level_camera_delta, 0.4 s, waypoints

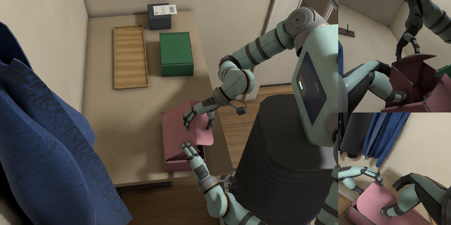R 90 854 570, -15 95 -27, -98 -18 -6, 55, tips 12 6 105, 18 73 105, 3 73 105. L 62 911 510, -34 43 84, 43 86 -27, 44, tips 13 -12 104, 18 -72 105, 4 -67 105. Base. Camera 1881, -1 80 59, 100 1 0

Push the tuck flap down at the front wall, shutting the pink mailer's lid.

R497517498500500492501t500500500i500500500m500500500 L500498497500500500499t500500500i500502500m500501500 B500500500
